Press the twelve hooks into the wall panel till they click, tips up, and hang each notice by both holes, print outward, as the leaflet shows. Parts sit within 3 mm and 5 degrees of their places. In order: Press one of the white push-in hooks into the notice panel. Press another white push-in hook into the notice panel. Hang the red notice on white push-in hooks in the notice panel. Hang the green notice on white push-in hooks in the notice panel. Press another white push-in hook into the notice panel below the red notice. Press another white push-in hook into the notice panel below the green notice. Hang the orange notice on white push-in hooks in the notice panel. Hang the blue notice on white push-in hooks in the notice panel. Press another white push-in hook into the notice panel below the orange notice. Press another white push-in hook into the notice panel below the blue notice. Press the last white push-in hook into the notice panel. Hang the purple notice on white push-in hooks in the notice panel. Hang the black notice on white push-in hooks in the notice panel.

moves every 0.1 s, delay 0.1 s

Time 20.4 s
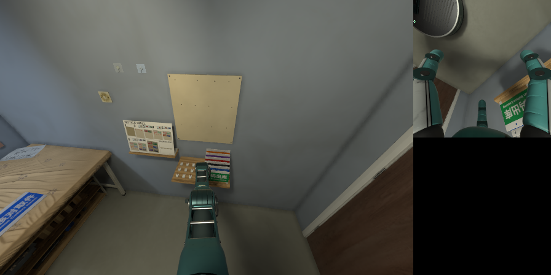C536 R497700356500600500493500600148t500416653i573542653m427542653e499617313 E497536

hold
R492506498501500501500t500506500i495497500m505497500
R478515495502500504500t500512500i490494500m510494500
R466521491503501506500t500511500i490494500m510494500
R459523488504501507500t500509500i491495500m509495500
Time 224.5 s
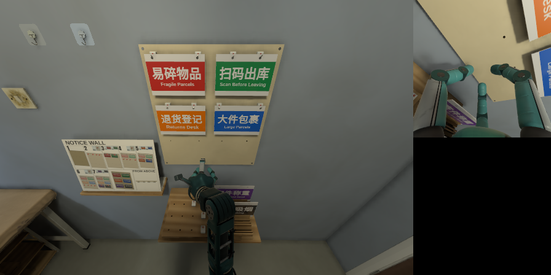C533 R499611359504520598586449506038t500473653i524514653m476514653e514647269 E586533

R497521502488507508500
R497521501488507508500
R497521501488508508500
R496521502488508507500
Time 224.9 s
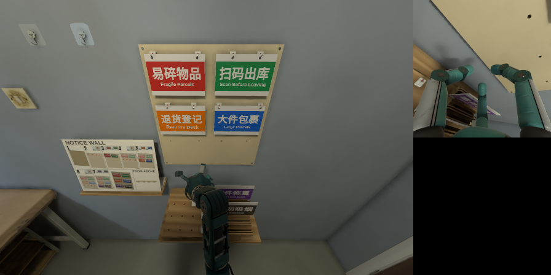C533 R498621360511538592592461505038t500473653i524514653m476514653e512646270 E586533

R496520501488507507500
R497520501488507508500
R496520501488508508500
R495520500488508507500
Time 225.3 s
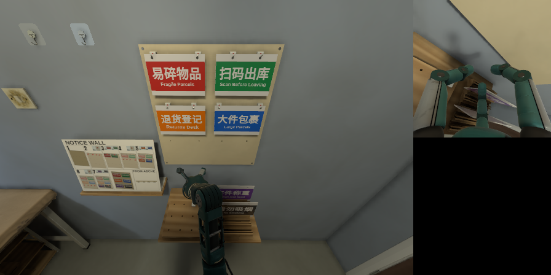C533 R496630360516556581596472500038t500473653i524514653m476514653e510645272 E586533

R495520500488507507500
R496520500488508507500
R496520499488508507500
R495519499488508507500
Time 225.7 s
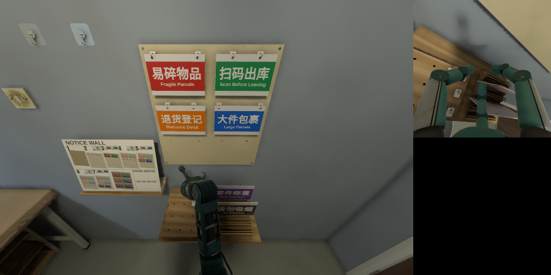C533 R494640360519572567598481492038t500473653i524514653m476514653e509643274 E586533

R495519499488508507500
R495519499489508507500
R495518499489508507500
R494518499488508507500
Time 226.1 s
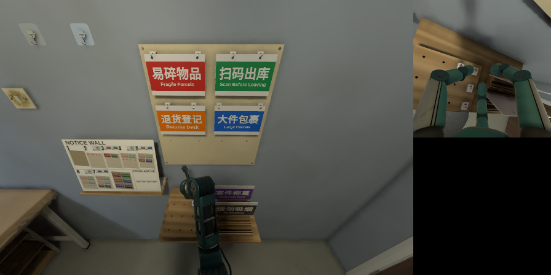C533 R492649359518584551598489482038t500473653i524514653m476514653e508642277 E586533

R494518499488508507500
R495518499488508507500
R495517500489509507500
R495516501489509507500
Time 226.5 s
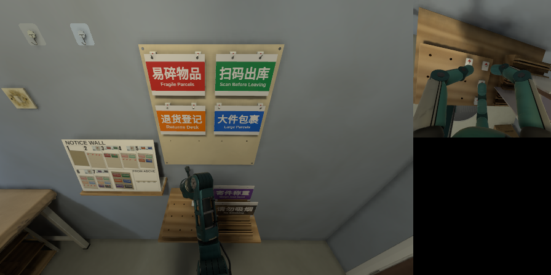C533 R490657358514594532596495471038t500473653i524514653m476514653e508639280 E586533

R495514502489508507500
R495513503489508507500
R494511504489509507500
R494509506489509507500
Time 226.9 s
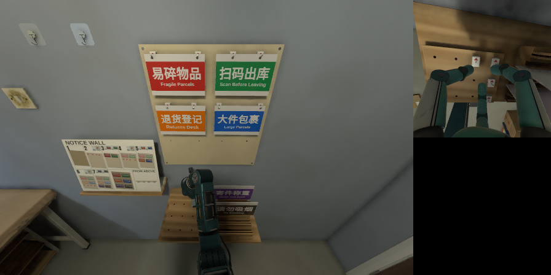C533 R487664358507599514591499460038t500473653i524514653m476514653e508636284 E586533

R495509507491507506500
R497512508493505505500
R498517504496503502500
R499519501
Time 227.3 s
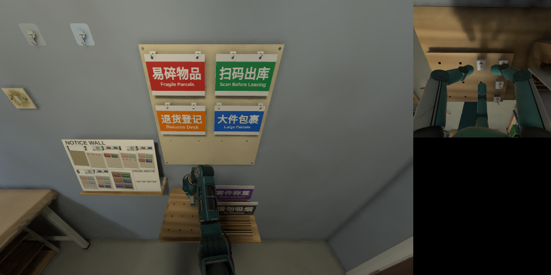C533 R485668361501600501587500451038t500473653i524514653m476514653e508631290 E586533

R500513499
R500504500
hold
R500500500
R500501500
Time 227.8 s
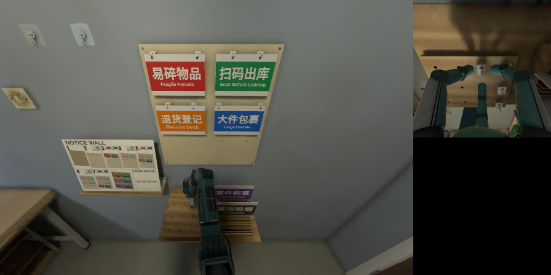C533 R485673361501600500587499450038t500473653i524514653m476514653e508632289 E586533

R500506500500500501500
R500512501
R500512501
R500509500
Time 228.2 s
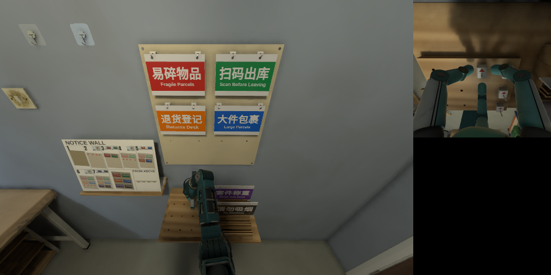C533 R485677361500600500587500450038t500473653i524514653m476514653e508632289 E586533

R500506500
R500503500
hold
hold
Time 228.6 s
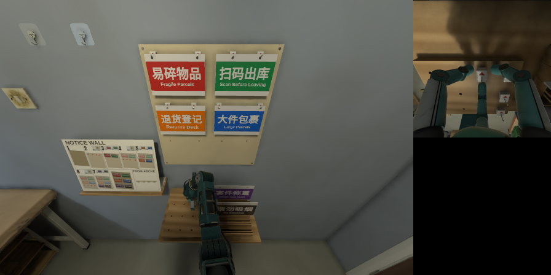C533 R485679361500600500587500450038t500473653i524514653m476514653e508632288 E586533

Rt500506500i494497500m505497500
hold
Rt500506500i494497500m505497500
Rt500506499i494497499m505497499
R500500500t500503499i494497499m501499499
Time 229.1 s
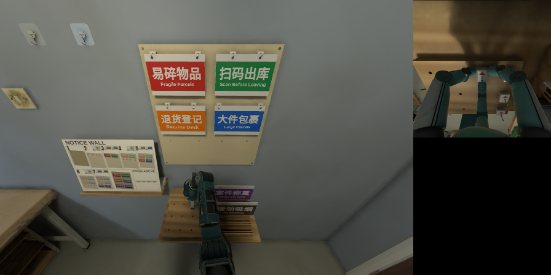C533 R485679361500600500587500450028t500478653i519511653m480511653e508632288 E586533

Rt500507497i491495495m509495495
Rt500518491i476486485m524486486
Rt500524487i471483479m530483480
R500497500m528484482
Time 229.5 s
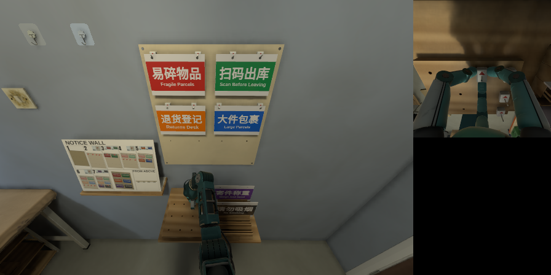C533 R485679361500600500587500450022t500481652i516509652m483510652e508632288 E586533

R500490501
R500481501t500523487m527484481
R500472500501500500500t500524487i471483479m528484481
R498472498504500500500t500525486i469482477m530483479
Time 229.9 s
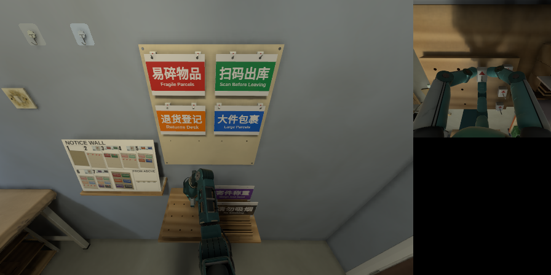C533 R485673361500600500587500450021t500481652i516509652m484509651e508632289 E586533

R494478497509500500500t500526485i468481476m531482478
R491483496512499500500t500528483i465480472m533480474
R491483498513499500500t500529482i465479471
R492482500514499500500i464479470m534480473
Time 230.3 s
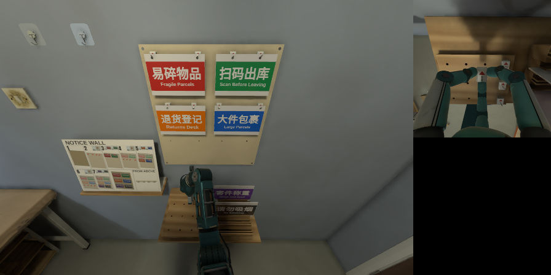C533 R482663361499599515587508452020t500481652i516509652m484509651e507635285 E586533

R492481502514500501500t500530481m535480472
R492481503514500501500i464479469
R492481503515499500500i464478469
R492480503515499500500
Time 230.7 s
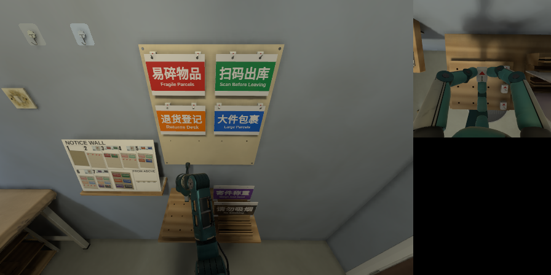C533 R479656362498594533587518454020t500482651i516509652m484509651e506639280 E586533

R492480504515500500500
R493479504514500500500
R492479503514499501500
R492479503515499501500
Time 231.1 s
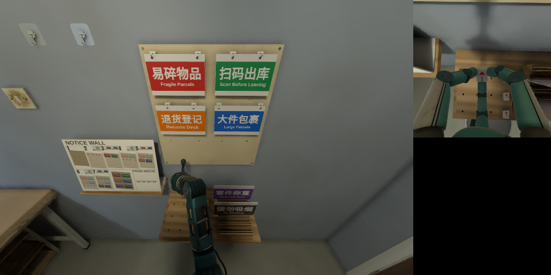C533 R475645365497583556588529461020t500482651i516509652m484509651e505642275 E586533

R493479502515500500500
R493478502515500500500
R493478502515500500500
R493477502515500500500
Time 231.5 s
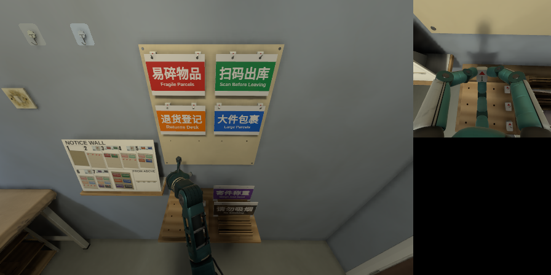C533 R472635366496569573587537469020t500482651i516509652m484509651e504645271 E586533

R492477501514500500500
R493477501514500500500
R493477501515500500500
R493477501515500501500
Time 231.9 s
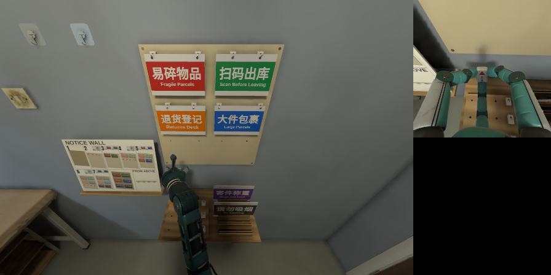C533 R468625367496551586587543478020t500482651i516509652m484509651e503646267 E586533

R493477500515500501500
R492476500515500500500
R492476500514500500500
R492476500514501500500i464478469
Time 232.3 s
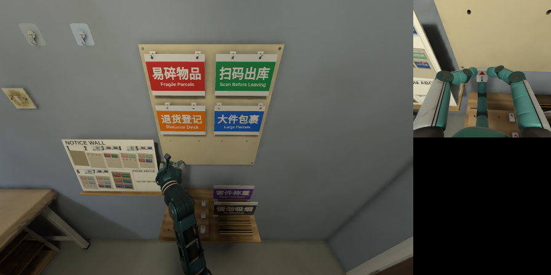C533 R465614368496531595587548488020t500482651i516509652m484509651e502647264 E586533

R492476500515501500500i464478469
R492477501514501500500i464478469m534480473
R492476502514501500500i464478469m534480473
R493477504513501500500i464478469m534480473
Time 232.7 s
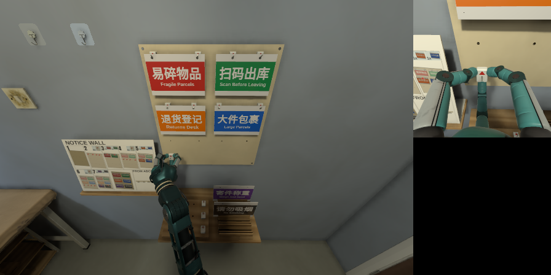C533 R462602368498510599587550497020t500482651i516509652m484509651e500647264 E586533

R494481506510501500500i464478469m534480473
R496487509507501501500i464477469m534480473
R498495511i464477469m534480473
R500499509501500500500i464477469m534480473
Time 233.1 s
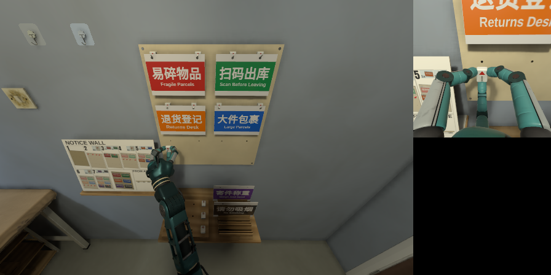C533 R459595371499497600586550502020t500482651i516509652m484509651e498646266 E586533

Ri464477469m534480473
Ri464477469m534480473
Ri464477469m534480473
Ri464477469m534480473
R500499504500500499500i464477469m534480473
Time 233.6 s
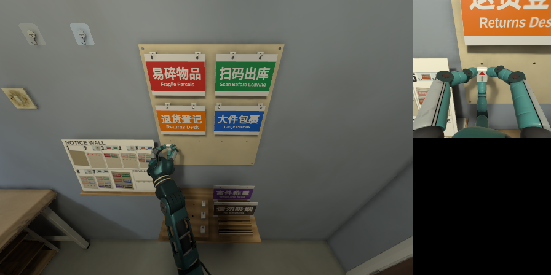C533 R459595373499496600586550503020t500482651i516509652m484509651e498645267 E586533

R500498510500500498500i464477469m534480473
R500497514i464477468m534480473
R500498513500500499500i464477468m534480473
R500499510i464477468m534480473
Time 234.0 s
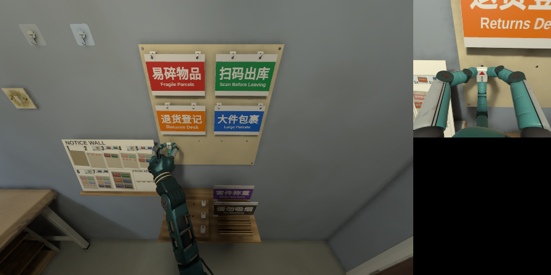C533 R459594377499496600587549503020t500482651i516509652m484509651e497643270 E586533

R500500507i464477468m534480473
R500500506i464477468m534480473
R500500506i464477468m534480473
R500500505i464477468m534480473
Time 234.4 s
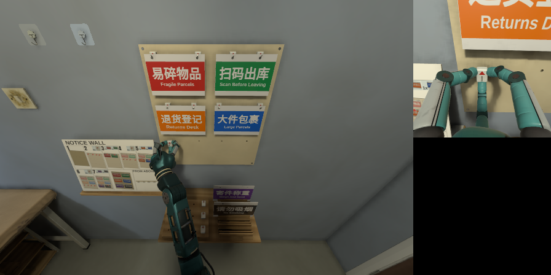C533 R459594380499496600588548503020t500482651i516509652m484509651e497642273 E586533

Ri464477468m534480473
Ri464477469
Ri464477469
Ri464477469
R500499501i464477468
R500499504i464477468
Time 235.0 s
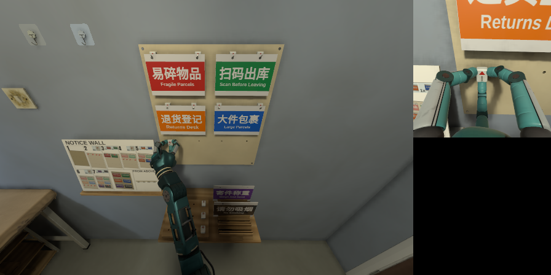C533 R459594382499496600588548503020t500482651i516509652m484509651e497641274 E586533

R500499507i464477469
R500500510i464476469
R500500511i464476468m534480474
R500500514i464476468
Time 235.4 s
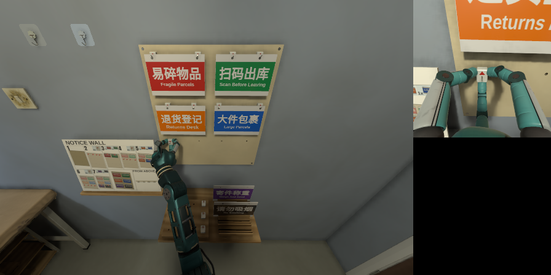C533 R459594384499496600588548503020t500482651i516509652m484509651e497640276 E586533

R500500515i463479469m535480471
hold
R501499511
R501499504
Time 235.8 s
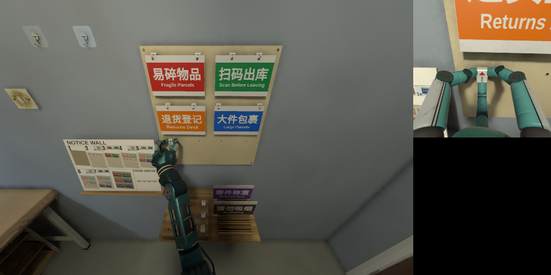C533 R459594386499496600588548503020t500482651i516509651m484509650e497640278 E586533

R500499499
R500499496
R500499494
hold
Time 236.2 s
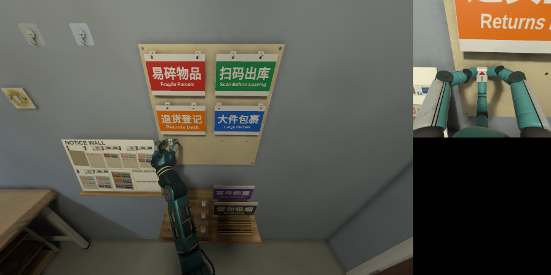C533 R459594383499496600588548502020t500482651i516509652m484509651e497641274 E586533

R500499494
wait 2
Rt500516492i479488487m520489488
Rt500499500i499500500m501500500
Ri501500500m499500500
Rt500499500i501500500
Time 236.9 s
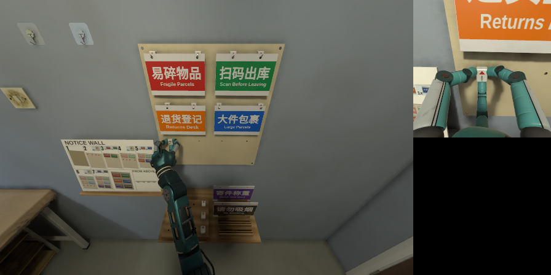C533 R459594382499496600588548502022t500480652i516509652m483510652e497641274 E586533

Rt500499499i501500499m499500499
Rt500498499i501501499m499501499
Rt500495500i506503499m496503500
Ri505503500m494503501
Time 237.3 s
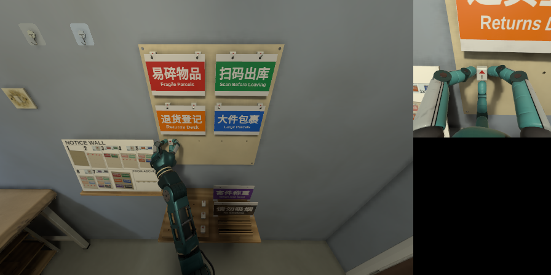C533 R459594382499496600588548503027t500478651i518511652m481511651e497641274 E586533

Rt500497501m496502501
hold
R500500493
R500500480t500499500
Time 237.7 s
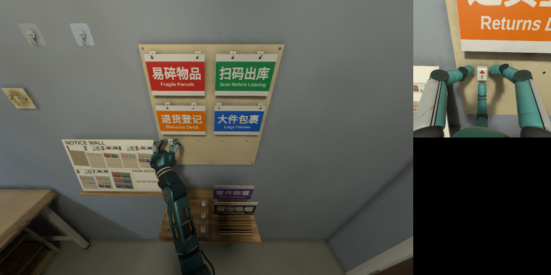C533 R459594382499496600588548503037t500474652i523513652m477513652e497641274 E586533

R502506470497500500500
R506515467491499500500
R510523471486498500500
R513528477483498500500
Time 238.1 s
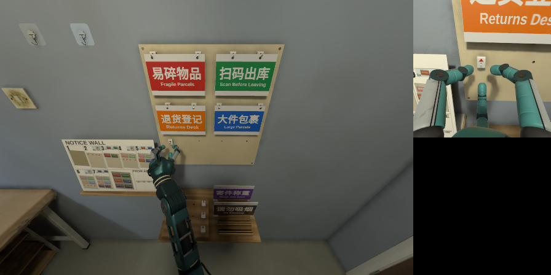C533 R460596372499500600588548501037t500473652i523513652m477513652e499646266 E586533

R514530482481498500500
R513530484481499500500
R513529484481499500500
R513529484481500500500
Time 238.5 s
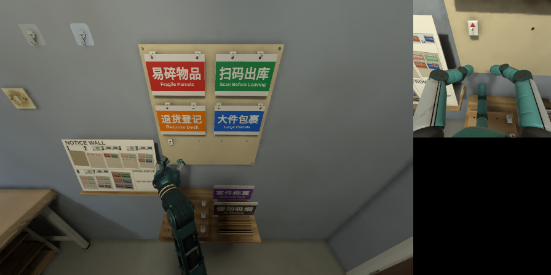C533 R466611361496529596588547490038t500472652i523513652m477513652e503649261 E586533

R513528484481500500500
R513528484481500500500
R513527483481500500500
R512526482481500500500
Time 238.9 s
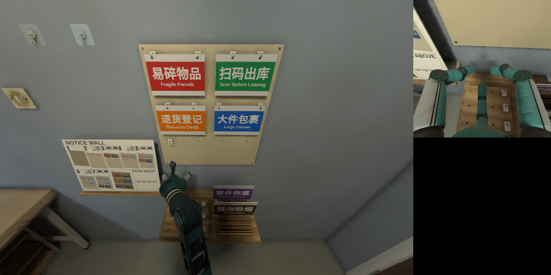C533 R471622355495551586588543479038t500472652i523513652m477513652e505650260 E586533

R512526482481500500500
R512526483481501499500
R512525482481501499500
R513524482481501499500
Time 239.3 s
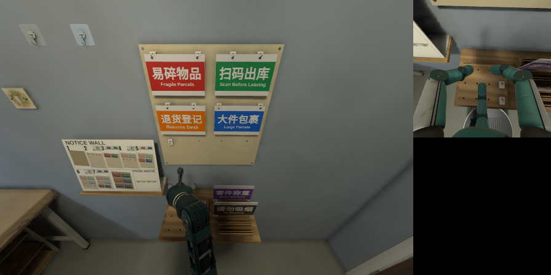C533 R477637345496576565588534467038t500472652i523513652m477513652e507650261 E586533

R513524482481501499500
R513524483482501500500
R514524483482501500500
R516525483481501499500
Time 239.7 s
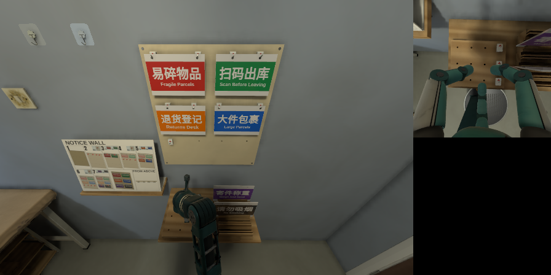C533 R483648337497591542588522458038t500472652i523513652m477513652e509649263 E586533

R518525485481501499500
R520525488481501499500
R522527492483501499500
R522529497486501500500
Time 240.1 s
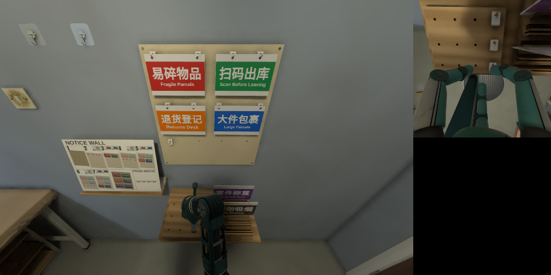C533 R491659330499599515587508452038t500472652i523513652m477513652e512649265 E586533

R517528500491501500500
R508525500496500500500
R502518500
hold
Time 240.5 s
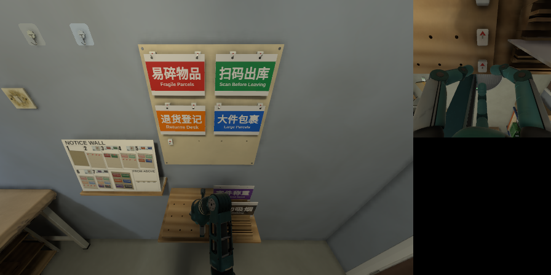C533 R498671328499600500587501451038t500472652i523513652m477513652e515649264 E586533

R500501500
hold
hold
R500506501500500499500
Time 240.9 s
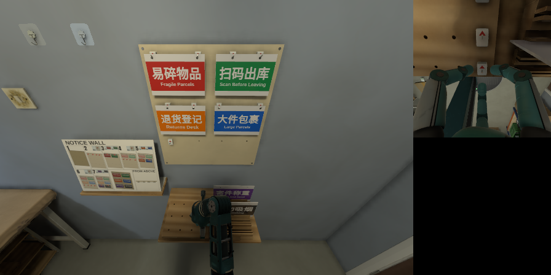C533 R498673328499600500587501451038t500472652i523513652m477513652e515649263 E586533

R500512502500501499500
R500512501
R500509500
R500506500
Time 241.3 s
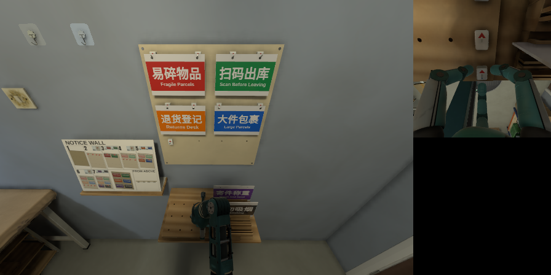C533 R498677329500600500587500450038t500472652i523513652m477513652e515650262 E586533

R500503500
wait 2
Rt500502500i499499500m502499500
Rt500504500i497498500m504498500
Rt500504500
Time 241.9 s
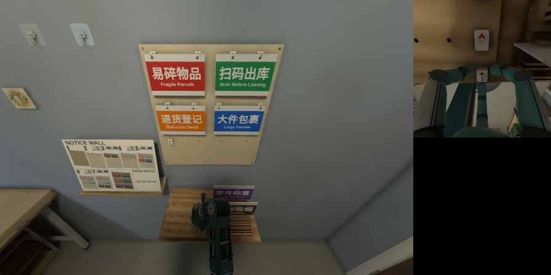C533 R498679329500600500587500450037t500473652i523513652m477513652e515650261 E586533

Rt500504500i497498500m504498500
Rt500504500i497498500m504498500
Rt500504500i497498500m504498500
Rt500504500i497498500m499500500
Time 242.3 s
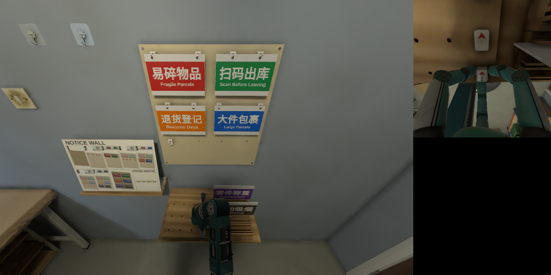C533 R498679329500600500587500450028t500478652i519511652m481511652e515650261 E586533

Rt500499500i496498500
Rt500511495i486492493m516491492
Rt500521489i475486484m527484483
R500499500i477487485m525486485
R500494500t500522488i475485482m527484482
